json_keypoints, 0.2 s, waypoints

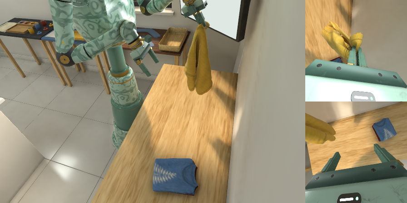R 323 -192 460, 51 -1 -86, 0 -100 1, 103. L 507 73 564, 51 -1 -86, 85 -11 51, 5. Base. Camera 634 -915 1015, -29 64 -71, 94 34 -9
{"right": {"points": [261.1, -190.7, 563.3, 322.8, -130.3, 459.7, 322.8, -253.3, 461.0]}, "left": {"points": [445.6, 74.4, 666.9, 517.6, 71.8, 570.2, 496.2, 74.6, 557.4]}, "base": [0.0, 0.0, 0.000]}

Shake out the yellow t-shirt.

{"right": {"points": [253.8, -176.7, 544.5, 324.5, -118.0, 446.7, 324.3, -238.0, 448.2]}, "left": {"points": [444.7, 59.5, 674.7, 517.0, 55.7, 578.3, 497.7, 57.8, 566.4]}}
